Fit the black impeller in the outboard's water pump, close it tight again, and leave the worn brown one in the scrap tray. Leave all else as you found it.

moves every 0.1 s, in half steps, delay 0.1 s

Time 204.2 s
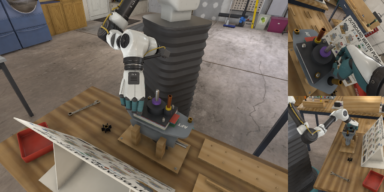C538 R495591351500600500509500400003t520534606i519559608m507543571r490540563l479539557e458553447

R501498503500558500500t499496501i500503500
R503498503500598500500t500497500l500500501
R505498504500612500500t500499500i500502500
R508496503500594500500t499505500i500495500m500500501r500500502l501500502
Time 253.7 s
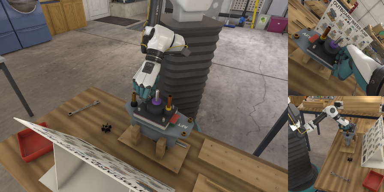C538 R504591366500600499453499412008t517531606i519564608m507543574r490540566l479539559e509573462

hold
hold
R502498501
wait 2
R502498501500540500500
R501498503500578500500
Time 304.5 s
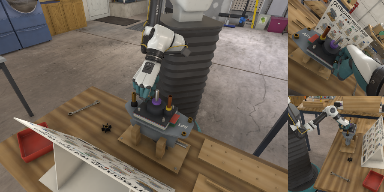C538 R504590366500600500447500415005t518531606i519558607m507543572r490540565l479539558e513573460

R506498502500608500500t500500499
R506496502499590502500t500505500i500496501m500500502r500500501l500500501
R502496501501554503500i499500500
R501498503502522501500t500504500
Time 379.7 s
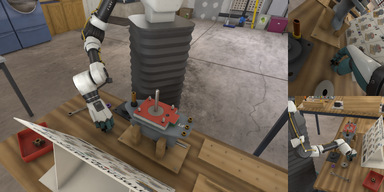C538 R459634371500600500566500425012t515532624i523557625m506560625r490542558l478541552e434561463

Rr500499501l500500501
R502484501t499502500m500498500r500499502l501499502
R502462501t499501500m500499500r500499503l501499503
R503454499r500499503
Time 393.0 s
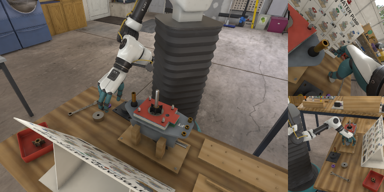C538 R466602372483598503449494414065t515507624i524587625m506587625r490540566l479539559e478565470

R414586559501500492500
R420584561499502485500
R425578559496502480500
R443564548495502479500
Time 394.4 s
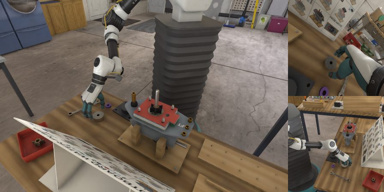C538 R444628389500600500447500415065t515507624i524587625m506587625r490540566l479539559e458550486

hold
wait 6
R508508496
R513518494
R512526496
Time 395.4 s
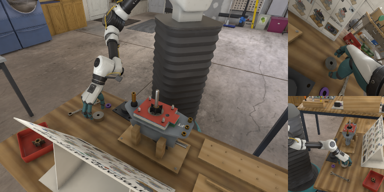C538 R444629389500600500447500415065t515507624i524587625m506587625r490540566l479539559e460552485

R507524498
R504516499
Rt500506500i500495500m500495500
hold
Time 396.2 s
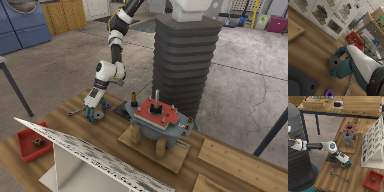C538 R445634389500600500447500415051t515514624i524580625m506580625r490540566l479539559e464555485

Rt500502500i500499500m500499500
Rt501511499i500496500m500496499r500500498l500500499
Rt502520497i499492499m500493498r500500497l501500497
Rt502522496i499490499m500491498
Rt501522495i499488498m499489497r499500497l501501497
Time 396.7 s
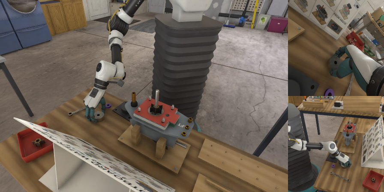C538 R445634389500600500447500415047t515516624i524578626m506578625r491540564l479539557e464555485

Ri499487498m499488497r499500497
Rr500500497l500500498
Rr500500497l500500498
hold
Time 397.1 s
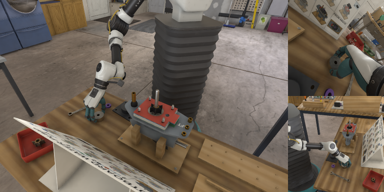C538 R445634389500600500447500415046t515516624i524578625m506577625r490540560l479540554e464555485

Ri499488498r500501497l500501498
hold
hold
R503494499r500501499l500501499
hold
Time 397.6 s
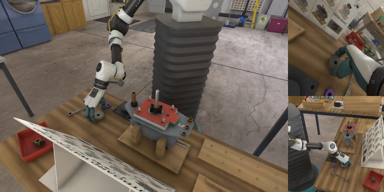C538 R445634389500600500447500415046t515516624i524577625m506577625r490541557l478541552e464555485

hold
Rt501522496r499501499
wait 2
R500472500
R503452499
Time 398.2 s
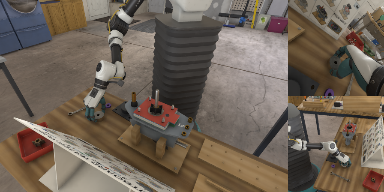C538 R445633388500600500447500415046t515516624i524577625m506577625r490543556l478542551e463555485

R503454499
hold
hold
hold
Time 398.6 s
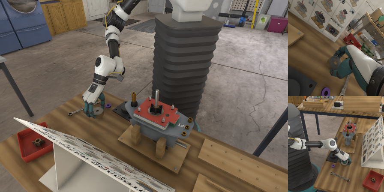C538 R445627389500600500447500415046t515516624i524577625m506577625r490543556l478542551e459550486

R512476485503502503500
R523456470503506503500
R542432447503510503500
R554422436501512503500
R566410425499510502500
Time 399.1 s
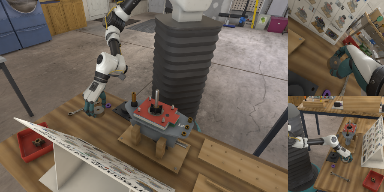C538 R450619382499600501443500418046t514516624i524577625m506577625r490543556l478542551e461553480

R570404427499508502500
R571400429499506502500
R571396436497504501500
R573396441
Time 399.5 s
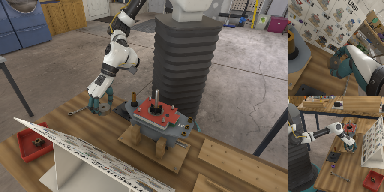C538 R461604370498600501439499421046t514516624i524577625m506577625r490543556l478542551e468558470

R575396448497498501500
R581400454498494499500
R590400459498492499500
R598406466501490498500
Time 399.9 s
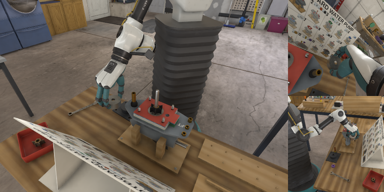C538 R474585360497600499440498420046t515516624i524577625m506577625r490543556l478542551e481563456

R605414471501488498500
R611422479501484498500t502523496i498488498m501490498
R611432485501482498500
R599446494501484498500
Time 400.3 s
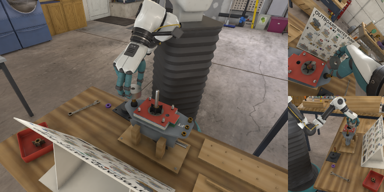C538 R496567353499600499447499415046t515516624i523577625m506577625r490543556l478542551e507564439

R579464498503486499500
R551488501503490499500
R525510500
R509530503
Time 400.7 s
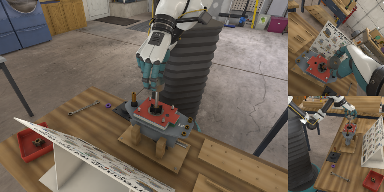C538 R510562352500600500454500411046t515516624i523577625m507577625r490543556l478542551e519563436

R503538503
R503526503
R503510503
hold
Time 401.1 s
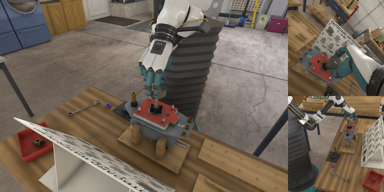C538 R510568352500600501455501411046t515516624i523577625m507577625r490543556l478542551e519565439

R501496503
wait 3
R501496504
hold
hold
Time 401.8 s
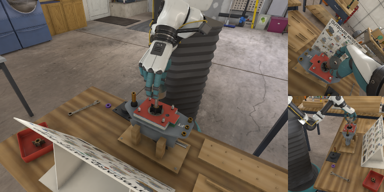C538 R510569352500600500455500411046t515516624i523577625m507577625r490543556l478542551e519565440

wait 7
R502496505
R502502505
R503508503
R501512503
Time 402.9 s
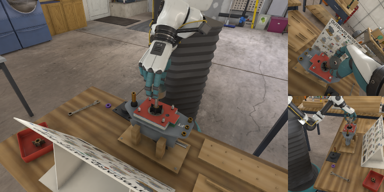C538 R510569353500600501455500411046t515516624i523577625m507577625r490543556l478542551e519566440

R501510503
R501506503
hold
hold
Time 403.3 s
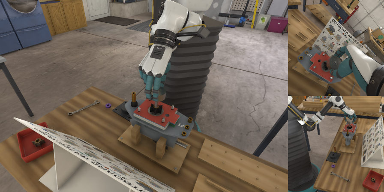C538 R510572353500600501455500411046t515516624i523577625m507577625r490543556l478542551e519566441

hold
R503518503t503523496i499488498m499489497
R501540503
R501552503
R501544503
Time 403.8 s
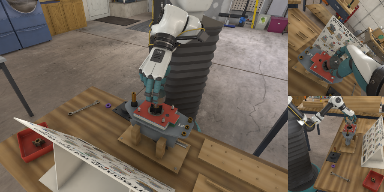C538 R510577353500600501455501411046t515516625i523577625m506577625r490543556l478542551e518568444

R503532503
R503526503
R501522503
R501522503
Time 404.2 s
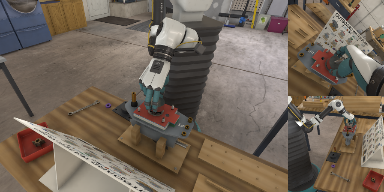C538 R510584353500600501455500411046t516516625i523577625m506577625r490543556l478542551e518569447

R501514503
hold
hold
Rt501523495
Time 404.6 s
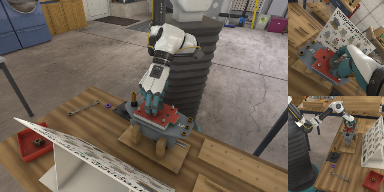C538 R510587353500600501455500411046t516516625i523577625m506577625r490543556l478542551e518569448

hold
Rt500512498i500494499m500495499
Rt501500500i500500501m500499500
Rt500498500i500502500m500502500
Rt500496500i500504500m500504500
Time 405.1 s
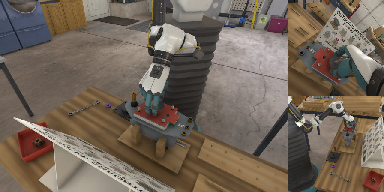C538 R510587353500600501455500411048t515515624i524578626m506578625r490543556l478542551e518569448

Rt500492500i500508500m500508500r500499502l500499501
Rt500494500i500506500m500506500r500499504l500500503
Rt500497500i500503500l500499504
Rr500499506
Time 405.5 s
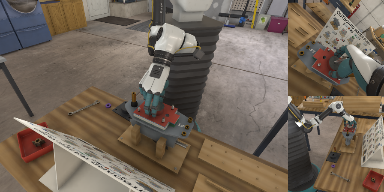C538 R510586353500600500455500411063t515508625i524586626m506585625r490541559l478541553e518569448

Ri500499500l501498504
Rr500499505
Rr500500502l501499503
Rr500500501
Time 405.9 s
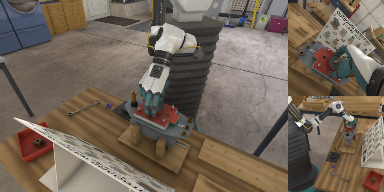C538 R510586353500600500455500411063t515508625i524585626m506585625r490540565l478539557e518569448

Rr500500501
R502492501t500495500i500506500m500505500
R502472501l500500501
R502444501
R501416503
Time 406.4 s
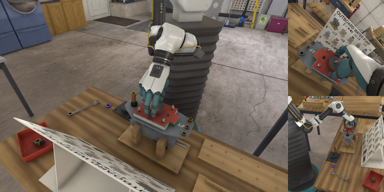C538 R510584353500600500455500411071t515504625i524590626m506590625r490540566l478539559e518569446

R503406503
R503414503
R501436504
R490472509497504501500
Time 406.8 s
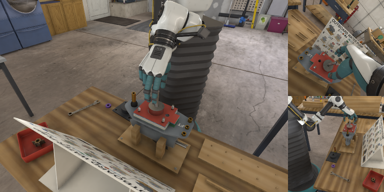C538 R510568353500600500455500411073t515503625i524591626m506590625r490540566l478539560e519565439

R476504519497508503500
R457536538496514505500
R441552554495516507500
R432564568495518507500
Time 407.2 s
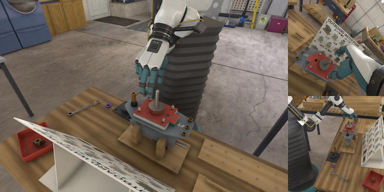C538 R505570357498600498449498414073t515503625i524591626m506590625r490540566l478539560e513569447

R428570575495518509500
R430572581497516509500
R434578587499512510500
R446580589500508506500
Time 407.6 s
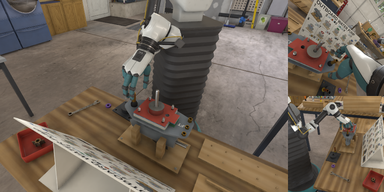C538 R491584371492600496440492420073t515503625i524591626m506590625r490540566l478539560e497572467

R456586591502506505500
R465590589504502499500
R472592588506500496500
R477590585506500489500
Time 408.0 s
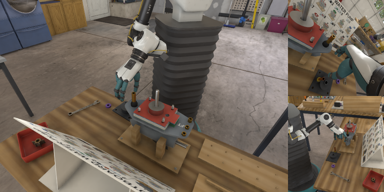C538 R482601388490599498438492422073t515503625i524591626m506590625r490540566l478539560e486569488

R483586579505500487500
R488572559502500488500
R495556539499500489500
R498532518500500494500
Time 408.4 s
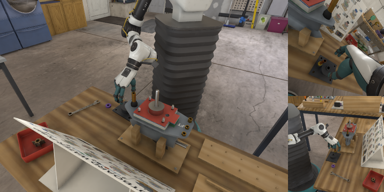C538 R479617402498600500438499422073t515503625i524591626m506590625r490540566l478539560e479564501

hold
hold
hold
hold
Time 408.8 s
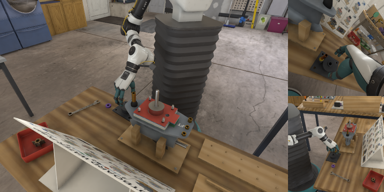C538 R479620403500600500438500422073t515503625i524591626m506590625r490540566l478539560e479563502

hold
R503498497
R504498495
hold
R503498497
hold
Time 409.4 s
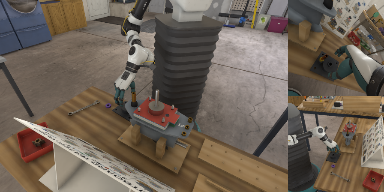C538 R479620403500600500438500422073t515503625i524591626m506590625r490540566l478539560e479563501

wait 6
R503516499
R503536499
R503550499
R503550499
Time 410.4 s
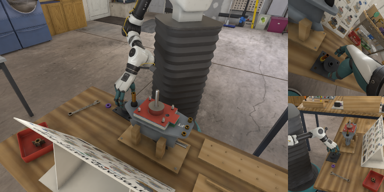C538 R479624403500600500438500422073t515503625i524591626m506590625r490540566l478539560e483565501

R503542499
R503532499
R503516499
R503506499t500504500i500497500m500495500
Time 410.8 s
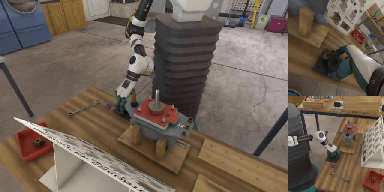C538 R479632403500600500438500422073t515503625i524591626m506590625r490540566l478539560e486567501

hold
Rt500504500i500497500m500495500
Rt500504500i500497500m500495500
Rt500504500i500497500m500495500
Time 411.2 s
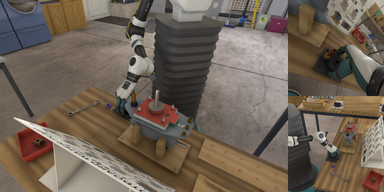C538 R479632403500600500438500422064t516507625i524588626m506585625r490540566l478539560e486567500

Rt499504500i500497500m501500500
Rt499499500i500496500m500501500
hold
Rt500499500i500496500
Ri500496500
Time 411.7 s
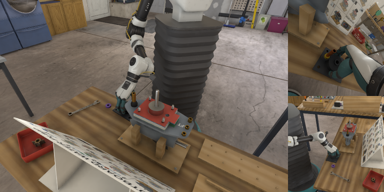C538 R479632403500600500438500422060t515508625i524583626m506584625r490540566l478539560e486567500

Rt500505500i500498500m500497500
Rt501520498i499492499m500490498r500500497l501500498
Rt502533494i499486498m500485496
Rt503536492i499483497m500484496r500500497l501501497
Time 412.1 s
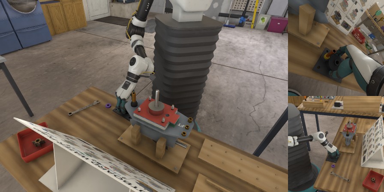C538 R479632403500600500438500422056t515511624i524581626m506582625r490540565l479539559e486567501

Rt503537491i498480496m500481495r500500497
Rr500500497l501500498
Rr500500497l500500498
Rr500500497l500500498
hold
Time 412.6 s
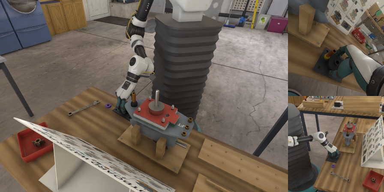C538 R479633403500600500438500422054t515512625i524581625m506581625r490540561l479540555e486567500

Rr500501497l500501498
R503484499
R501460498
R501452498r500501498l500501498
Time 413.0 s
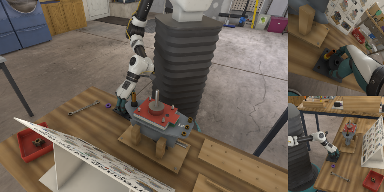C538 R479630403500600500438500422054t515512625i524580625m506581625r490541558l478541553e485566501

R503466499
hold
Rr500502499
hold
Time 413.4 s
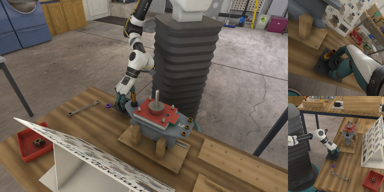C538 R479626403500600500438500422054t515512625i524580625m506581625r490543556l478542551e483565501

R503494499
R503472497500506500500
R505444491501512503500
R510412484502522505500
R514390479502528507500
